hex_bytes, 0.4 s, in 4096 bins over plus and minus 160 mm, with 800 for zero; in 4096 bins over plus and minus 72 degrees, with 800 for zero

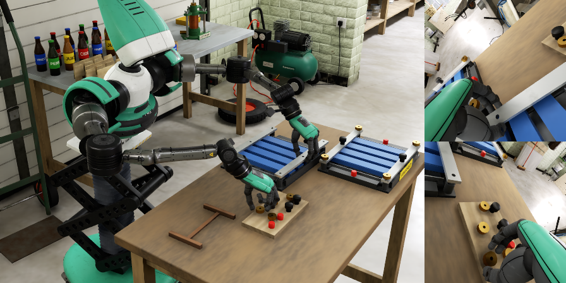R 138 903 1356, 0 100 0, 100 0 7, 28, tips 15 25 125, 24 68 126, 6 69 126, -10 40 66, -21 39 60. L 304 880 1622, 1 100 0, -77 0 64, 20, tips 15 -29 124, 24 -64 125, 6 -64 125, -10 -43 56, -22 -42 51. Base. Camera 940, 0 45 89, 100 0 0

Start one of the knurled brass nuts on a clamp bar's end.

7FC80482E800800800F408088627E17FB7BA7EF8007CD7EE8008007F37FE8007F280380A87A800800800E987D396E89481A75C83D800756854800800800800800800800800800
